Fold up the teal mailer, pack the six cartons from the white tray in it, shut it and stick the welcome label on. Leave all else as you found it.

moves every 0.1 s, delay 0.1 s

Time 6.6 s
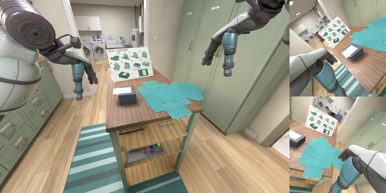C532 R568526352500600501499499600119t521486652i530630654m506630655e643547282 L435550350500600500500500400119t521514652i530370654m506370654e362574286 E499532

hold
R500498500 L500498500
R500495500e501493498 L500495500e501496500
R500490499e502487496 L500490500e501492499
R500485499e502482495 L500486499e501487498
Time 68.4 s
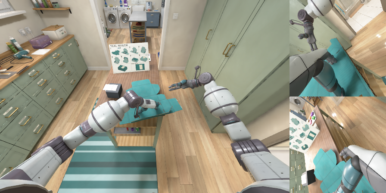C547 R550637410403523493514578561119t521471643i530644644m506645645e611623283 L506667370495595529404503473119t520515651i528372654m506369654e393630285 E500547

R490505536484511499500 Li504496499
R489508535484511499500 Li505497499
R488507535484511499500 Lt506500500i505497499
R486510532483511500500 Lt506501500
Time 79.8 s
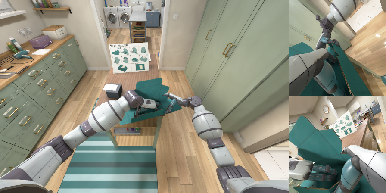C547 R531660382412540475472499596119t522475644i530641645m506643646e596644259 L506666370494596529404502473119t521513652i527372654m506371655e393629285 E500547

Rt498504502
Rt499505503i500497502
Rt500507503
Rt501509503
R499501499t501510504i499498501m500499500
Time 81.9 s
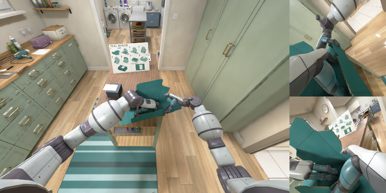C547 R531660381412540474472500596119t520480647i530637648m506639648e596645258 L506667370494596529404502473119t521513652i527372654m506370655e393629285 E500547

Rm500503498
Rt498500499m500502498
Rt497501500
hold
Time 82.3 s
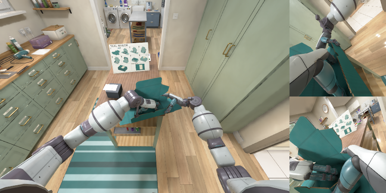C547 R531660381412540475472500596119t519478646i530639646m506642645e596645258 L506667370494596529404502473119t521513652i527372654m506370655e393629285 E500547

Rt498501500
Rt499502499
Rt501502500
Rm500499501
Rt501501501
Ri499499501 L499509500
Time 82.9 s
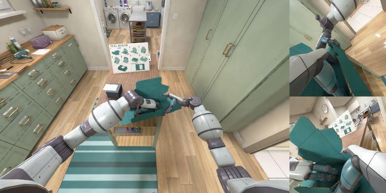C547 R531660381412540475472500596119t519478645i530639646m506642645e596645258 L506667370494596529404502473119t521513652i527372654m506370655e393629285 E500547

Rt501502501 L500500497
L501487494498500503500
Rt501502501i500498501 L501477494496496501500
L501473498495491498500t500501500i501496499m500499500
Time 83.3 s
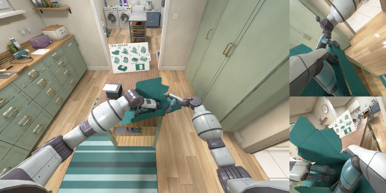C547 R531660381412540475472500596119t520479646i529639647m506642646e596645257 L506663368492596527404500472119t521513652i530374655m506370655e393629285 E500547

L501477500493486497500
Rt501502500 L500480501491484496500
L500480502491483495500
L499481502491483495500
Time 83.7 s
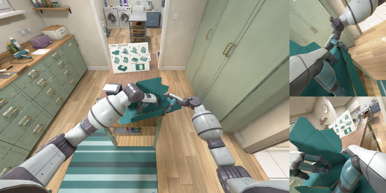C547 R531660381412540475472500596119t521479646i529639647m506642646e596645257 L506653368493599515412501453119t521514652i530371654m506370655e396629287 E500547

Ri500498500 L499483501491483495500
L499483501491483495500
L498486498492483494500t501501499i500498499m500499499
Rt500500501i500499501 L495489496493484494500t501499500i500499500m500501500
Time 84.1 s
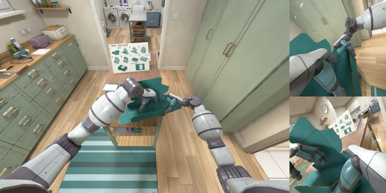C547 R531660381412540475472500596119t521480646i529638646m506642646e596645257 L506644368500600500428500431119t521515651i530371654m506369654e401632287 E500547

Rt500500501 L494494492493484492500t500504499i500495498m500497499
Rt499500500 L493497490493484491500t500499501i500499500m500501501
Rt498501500 L492498489494484491500t500503499i500498499m500498499
Rt497501500 L491499489494484491500t500501500i500501500m500501500
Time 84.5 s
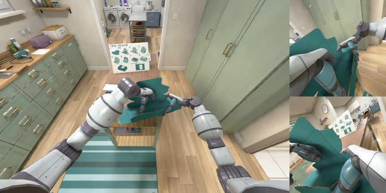C547 R531660381412540475472500596119t520479646i530638647m506642646e596645257 L503642364514599492446500416119t521515651i530369653m506369654e401636280 E500547

L490500488495484491500t500503498i500497498m500497498
Rt497501500 L487501488495485490500t500500499i500499500m500499500
Rt497501500i500499500 L483501488496485489500t500503498i500495498m500495498
Rt497501500 L479503488497485488500t500501499i500499499m500498499
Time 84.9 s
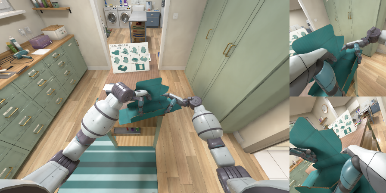C547 R531660381412540475472500596119t518479646i530638647m506642646e596645257 L498641359531595489467500406119t521517650i530366652m506366653e400642268 E500547

L478504488498486487500t500505497i500494496m500496497
L478504488498486487500t500501500i500494498m500501500
Rt498501500 L478504488498485487500t500504498i500491495m500497498
Rt498501500 L478504489498485487500t500500501i500495497m500499500
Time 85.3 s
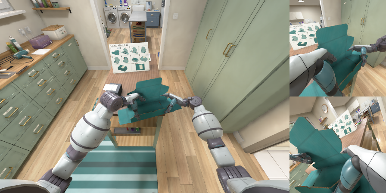C547 R531660381412540475472500596119t517479646i530638647m506642646e596645257 L490642355550587495488502401119t521520648i530363651m506364651e397647249 E500547

L478505489499486487500t500503497i500495496m500496497
L478505490499486487500t500500499i500501500m500499500e507510450
L478508492500486486500t500504497i500499498m500496497
L479510495501487486500t500502499i500500499m500498499
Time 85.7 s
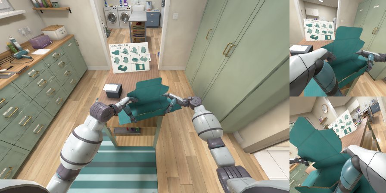C547 R531660381412540475472500596119t517479646i530638647m506642646e596645257 L481643351566575506508500400119t522522646i530361648m506361650e399651228 E500547

L480512498503487486500t500505498i500495497m500495497
L479514500503487486500t499502499i500498499m500499499
Ri500500501 L480517503504487486500t502504497i500496497m500496497
Rt498502500 L482520507504488486500t500502499i500500499m500500499
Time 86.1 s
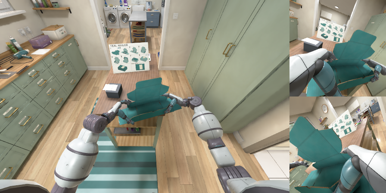C547 R531660381412540475472500596119t517479646i530639647m506642646e596645257 L472648352577560522526501404119t522526645i530358646m506357647e404652210 E500547

L487528515504490485500t498503497i500496497m500496497
L491535524505492485500t498505497i500495497m500495497
Rt499501501 L495527520504495490500
Ri499498500 L498513510t501503498
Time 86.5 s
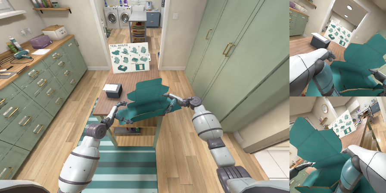C547 R531660381412540475472500596119t517480646i530639647m506642646e596645257 L468658359584543533537500407119t521532641i530353642m506352643e408653206 E500547

Ri499498500
Rt499503501i499498500 L501500500500499500500
L500500500t500502499
Rt500503500 L500501500500500500500t499500500i500502501m500502501
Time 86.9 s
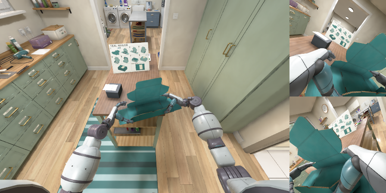C547 R531660381412540474472500596119t516479646i529638647m506642646e596645257 L468659360584542534538500407119t522530642i530352642m506351643e409653206 E500547

Rt499501499i500501499m500502499 L502503503500505500500i500503502m500503502
L505506506500510500500t500499501i500502501m500502501
Rt498500500m500502499 L504505506500509500500t500497503i500504503m500504503
Rt498501500i500501499m500501499 L501504503500505500500t501497502i500502501m500501500
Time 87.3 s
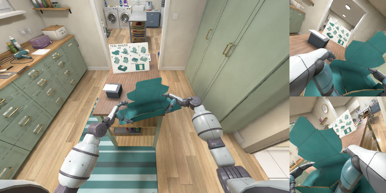C547 R531660381412540474472500596119t516480645i530639646m506644645e596645257 L470660361587542527530500405119t521530642i530355643m506354644e402651211 E500547

Lt500501499i499500500m500501500
Lt500499501i500501501m500501501
Rt498502501 Lt500497501i500503502m500502501
Rt498502501m500499500 Lt500501499i501500500m500500501
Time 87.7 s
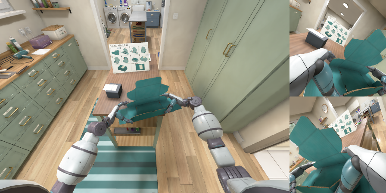C547 R531660381412540474472500596119t515480645i530641645m506644644e596645257 L470661361587542525527500404119t521528644i530356645m506356646e397650214 E500547

Rt498503501i499499501 L500500500t500498501i500502502m500502502
Lt500497502i500501501m500501500
Lt500489504i499507503m500504500
Rt499504501i500498501 Lt500481506i499513504m500507501
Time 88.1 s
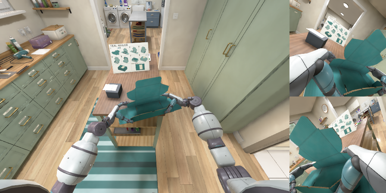C547 R531660381412540474472500596119t515480645i529641645m506644644e596645257 L470661361587542525527500404119t521523646i530359647m506358647e397650213 E500547

Rm500499501
Ri500498501 Lt500492502i500506502m500503501
Lt501499501m500500501
Rt499503501 Lt501496501i500504502m500502501
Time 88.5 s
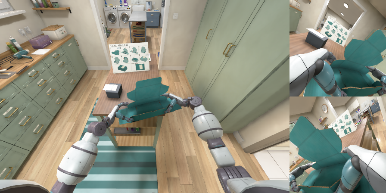C547 R531660381412540475472500596119t515481646i529640645m506643645e596645257 L470661361587542525527500404119t521510650i529369650m506363648e397650213 E500547

Ri500499501 L501500501t500494502i500505502
L501499501t500491502i500506502m500503501
Li500507502m500504502
Lt500493501i500507502m500505502
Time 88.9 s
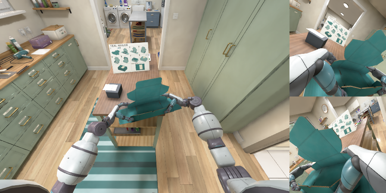C547 R531660381412540475472500596119t515481646i529640646m506643645e596645257 L470660361587542525527500404113t521504652i529373652m506367649e397650213 E500547

L501500500t500492503i500509504m500507504
Lt500498501i500501501m500501501
Lt500503499i500496498m500496498
Lt500501500i500498498m500499500
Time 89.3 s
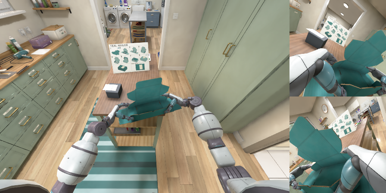C547 R531660381412540475472500596119t514482646i529640646m506643645e596645257 L470660361587542525528500404106t521500654i529377654m506371652e398650213 E500547

Lm500499500
Ri500498500 Lt501498501m500502501
Rt499501500 L501500500
Lm500502501
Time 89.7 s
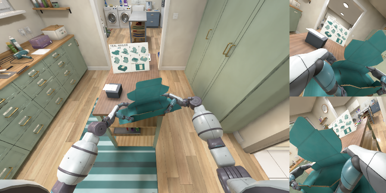C547 R531660381412540474472500596119t515482646i530639646m506643645e596645257 L470660361587542525527500404110t521502653i529374652m506370652e398650213 E500547

Rm500501500 Lt501499499i501502500m500503501
Lm500503501
Li501502500m500503501
Rt499500500i500500501 Lm500503502
Li500502501m500503502
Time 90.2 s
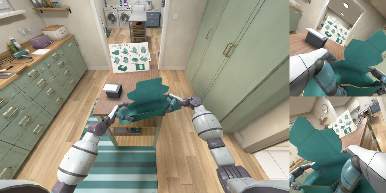C547 R531660381412540474472500596119t515482646i530639646m506644645e596645257 L470660361587542525527500404107t521502652i530374651m506373653e398650213 E500547

Lt500498500
Ri500499500 Li500502501m500502501
Li500502500m500502500
Lt500499501
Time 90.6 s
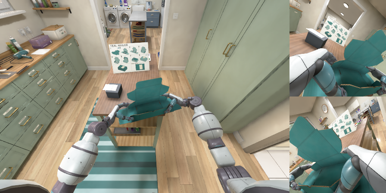C547 R531660381412540474472500596119t515481646i530640646m506644645e596645257 L470660361587542525528500404105t521501652i529375652m506375655e398650213 E500547

Lm500502500
hold
Rm500499500
hold
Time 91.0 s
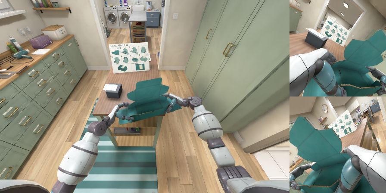C547 R531660381412540474472500596119t514481646i530640646m506643645e596645257 L470660361587542525527500404105t521502653i529376652m506377655e398650213 E500547

Lt500498500i499500500
Rt499500500i500501500 Lt500497500
Li500499500
Lt500497500
Ri500499500m500500499
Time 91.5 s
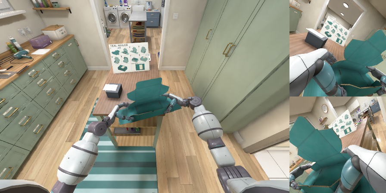C547 R531660381412540474472500596119t514481646i530641645m506643645e596645257 L470660361587542525527500404104t521500653i529375652m506376655e398650213 E500547

Lt500497501
Lt500496501
Rm500501500
Lt501496500
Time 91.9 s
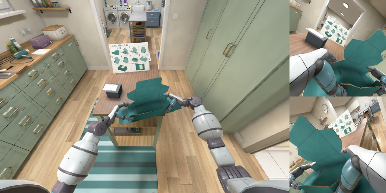C547 R531660381412540474472500596119t514480646i530640645m506643644e596645257 L470660361587542525527500404102t521498654i529375652m506376655e398650213 E500547

Rt499500500
Rm500500501
Ri500499501
Lt500497501
Rt500501500
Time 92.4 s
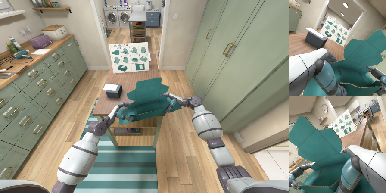C547 R531660381412540474472500596119t513480646i530640646m506644645e596645257 L470660361587542525527500404101t521497653i529375652m506376655e398650213 E500547

Lt501497501
Rm500499500
Lt501498500
Lt501499500
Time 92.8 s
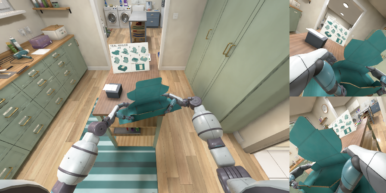C547 R531660381412540475472500596119t514480646i530640646m506643645e596645257 L470660361587542525527500404099t521496654i529375652m506376655e398650213 E500547

hold
Rt500501500i499498500 Lt501500500
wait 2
Rt500501500i500499500
Lt500500499
Rt500502501 Lm500501500
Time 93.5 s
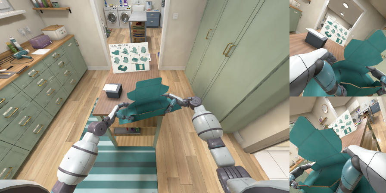C547 R531660381412540475472500596119t514481645i529639645m506643645e596645257 L470660361587542525527500404101t522497654i529375652m506376655e398650213 E500547

hold
Ri500500501 Lt500499500
Lt500498501
Lt500497501
hold
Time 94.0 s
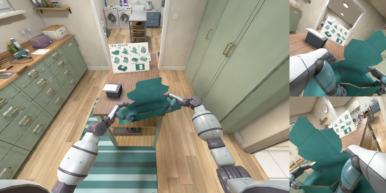C547 R531660381412540474472500596119t514481646i530640646m506643645e596645257 L470660361587542525527500404101t521498653i529375652m506376655e398650213 E500547

Lt501497500
Ri500499500m500500499 Lt501497500m500501500
Lt501485501i500512501m500512499
Lt500487503i500509501
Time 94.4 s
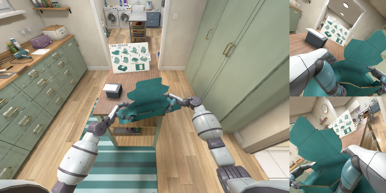C547 R531660381412540474472500596119t514481646i530640646m506643644e596645257 L470660361587542525527500404096t522494654i529377652m506378654e398650213 E500547

Rm499501500 L500499501t500490503i500504501m500508500
Rt500501500 Lt500499502i500496500m500498501
Lt500501500i500495499m500495500
Rm500500501 Lt500504499m500495500
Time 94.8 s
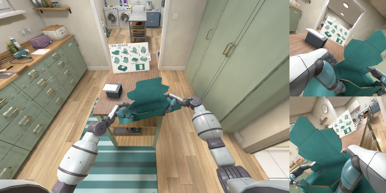C547 R531660381412540475472500596119t514481646i530640645m505644644e596645257 L470660362587542525527500404086t522487656i529379652m506383654e398650214 E500547

Lt500505499m500496500
Lt500506499
Rm501499500 Lt500505499m500498500
Lm500499500
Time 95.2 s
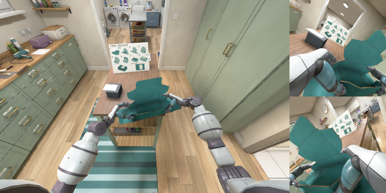C547 R531660381412540475472500596119t514481646i530640645m505644645e596645257 L470660362587542525527500404094t521493655i529378652m506379654e398650214 E500547

Ri500498501 Lt501503500
hold
Lt502501500
Lm500501500
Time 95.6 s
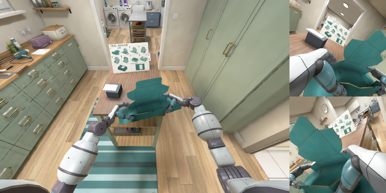C547 R531660381412540475472500596119t514481646i530640646m506643645e596645257 L470660362587542525527500404099t522497655i529377652m506378654e398650214 E500547

Lt502499500i500501501
hold
Lt501499501
hold
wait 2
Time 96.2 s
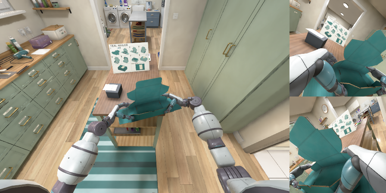C547 R531660381412540475472500596119t514481646i530640646m506643645e596645257 L470660362587542525527500404099t523497655i529378652m506379654e398650214 E500547

Rm500501500
Lt501500500
hold
Rm499500500 Li501500500
hold
Lt500500499
hold
Lt499501499
Lt499501500
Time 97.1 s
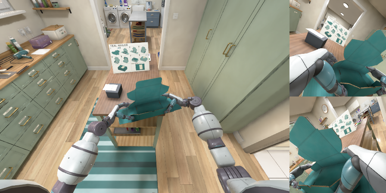C547 R531660381412540475472500596119t514481646i530640646m505644645e596645257 L470660362587542525527500404100t524498654i530377652m506379654e398650214 E500547

Rm501499500 Li499501499
hold
Ri500499501
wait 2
Lt500499500
Li500500501
hold
Lt500498501
hold
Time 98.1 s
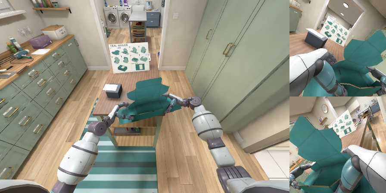C547 R531660381412540475472500596119t514481646i530641646m506643645e596645257 L470660362587542525527500404101t523499654i529378652m506379654e398650214 E500547

Ri499498501
hold
hold
Ri500497500
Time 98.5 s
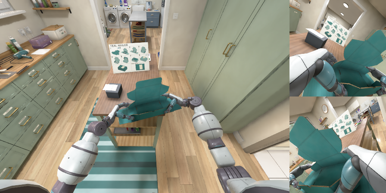C547 R531660381412540474472500596119t514481646i530639646m506643645e596645257 L470660362587542525527500404100t523499655i529378652m506379654e398650214 E500547

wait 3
Ri500499501 Lt499500500
Rm499500500
Ri500499501
hold
Lt500494501i500506501m500506500
Ri500499500m500501500 Lt500496500i500503500m500503500
Lt500496500
Lt500498500
